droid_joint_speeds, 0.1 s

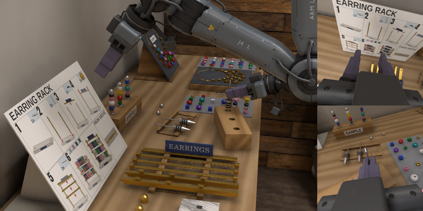R joints -49 5 -7 98 9 21 5, 246 -244 118, 94 0 -34, 0 -100 0, 3. L joints -14 1 4 134 13 -85 -8, 431 301 340, 57 8 -82, 14 -99 0, 40. Torso joints 713. Base. Camera -35 1244 655, 31 -88 -36, -94 -34 1

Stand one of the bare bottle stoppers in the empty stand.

[0.14, -0.02, 0.00, -0.29, -0.01, 0.15, 0.02, 1.00, 0.00, 0.00, 0.00, 0.00, 0.00, 0.00, 0.00, 0.57, 0.000, 0.000, 0.000, 0.00]
